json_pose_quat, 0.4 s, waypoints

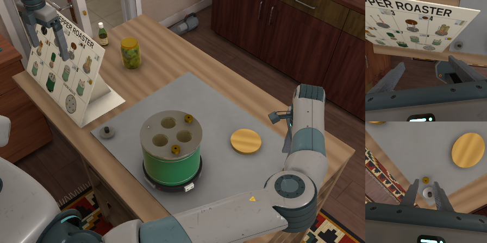R 702 -463 105, -1 1 -100, 86 52 -1, 41. L 543 358 298, 0 0 -100, 0 -100 0, 128. Base. Camera -57 -558 1056, 56 36 -75, 54 -84 -1
{"right": {"position": [0.702, -0.463, 0.105], "rotation": [0.006, -0.492, -0.871, 0.000], "gripper": 0.041}, "left": {"position": [0.543, 0.358, 0.298], "rotation": [0.000, -1.000, 0.000, 0.001], "gripper": 0.128}, "base": [0.000, 0.000, 0.000]}

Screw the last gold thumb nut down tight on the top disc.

{"right": {"position": [0.709, -0.474, 0.024], "rotation": [-0.002, -0.450, -0.893, 0.003]}, "left": {"position": [0.542, 0.359, 0.298]}}
